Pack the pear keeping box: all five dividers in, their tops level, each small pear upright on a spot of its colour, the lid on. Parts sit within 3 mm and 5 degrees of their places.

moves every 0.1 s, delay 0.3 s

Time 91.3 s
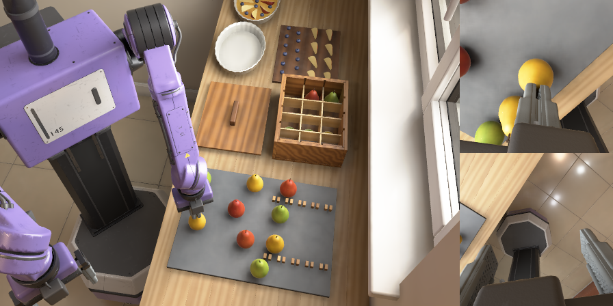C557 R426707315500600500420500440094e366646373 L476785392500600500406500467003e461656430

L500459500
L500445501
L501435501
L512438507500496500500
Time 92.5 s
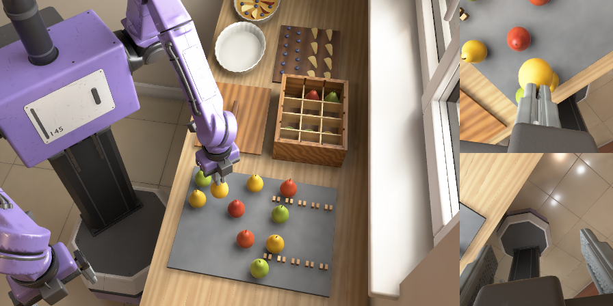C557 R426707315500600500420500440094e366646373 L499754405499600500417499444003e464642455

L567502563501472499500e526507514
L562501568501472499500e524507516
L555501574501472499500e523506520
L547501579500472499500e521505523
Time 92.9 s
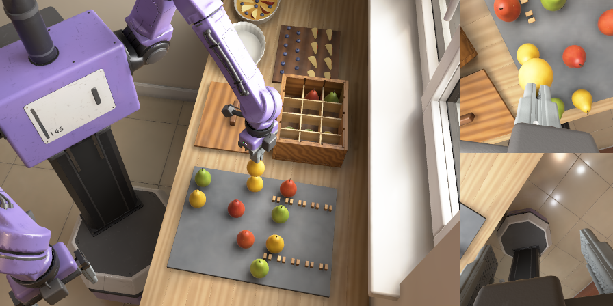C557 R426707315500600500420500440094e366646373 L520755420499600500435499424003e471643458

L538500583500473499500
L529500586501473499500
L522500589501474500500e510504519
L517501588501472500500e510506507
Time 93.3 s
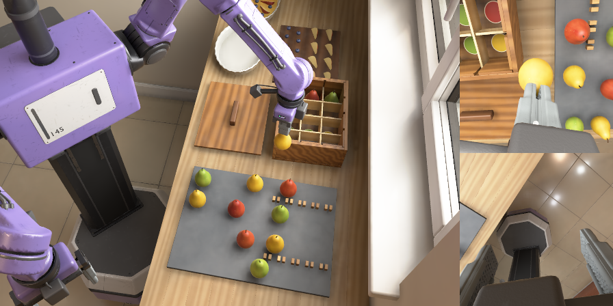C557 R426707315500600500420500440094e366646373 L540755447499600499466499406003e481645467

L514501585501470499500e512507506
L513503580501472499500e516510506
L512507576501479499500e520513511
L510510567501485499500
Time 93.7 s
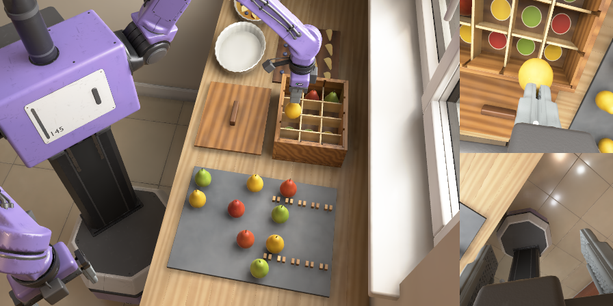C557 R426707315500600500420500440094e366646373 L547756476499600499496499400003e484647473

L508512552501490499500
L505510535501494500500
hold
hold
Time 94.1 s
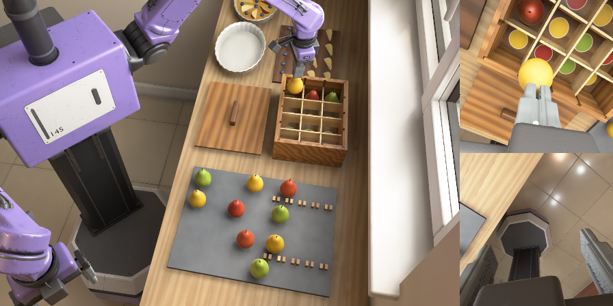C557 R426707315500600500420500440094e366646373 L551758500500600499521499402003e490651478

hold
hold
hold
L500507501501499499500
